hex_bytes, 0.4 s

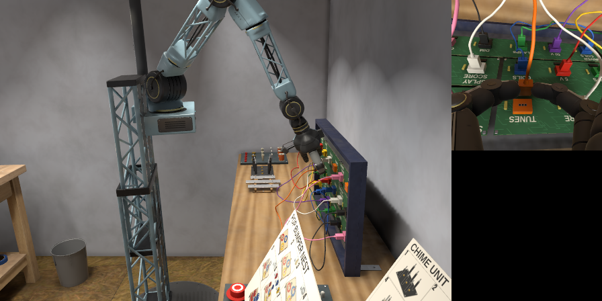R 343 475 1317, 41 91 5, 2 -7 100, 14, tips 0 -21 157, 30 121 161, 0 16 159, -30 121 160. Base. Camera 753, -1 28 96, 100 5 0

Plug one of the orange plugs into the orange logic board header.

800800800800800800FFF800800800800800800800800800800800800800800800
